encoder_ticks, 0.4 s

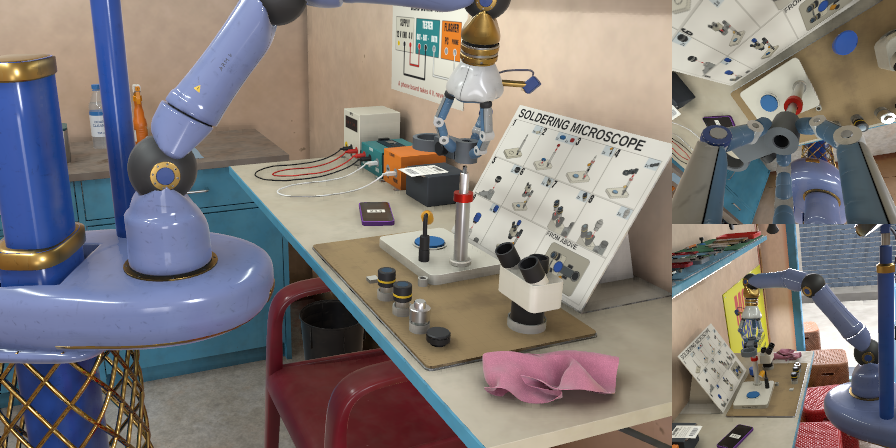R joints -20 31 -31 70 28 87 116, 568 68 246, -4 23 -97, -59 -79 -16, 31, tips 0 -24 146, 20 11 145, -21 12 146. Torso joints 541. Base. Camera 397 -1118 507, -4 95 -32, 100 4 -1
1819,2400,1700,2842,2365,3043,3373,31,0,-24,146,20,11,145,-21,12,146,541,0,0,2048

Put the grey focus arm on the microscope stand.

1813,2396,1699,2854,2360,3030,3373,17,0,-2,135,-2,-2,133,6,-7,129,541,0,0,2048
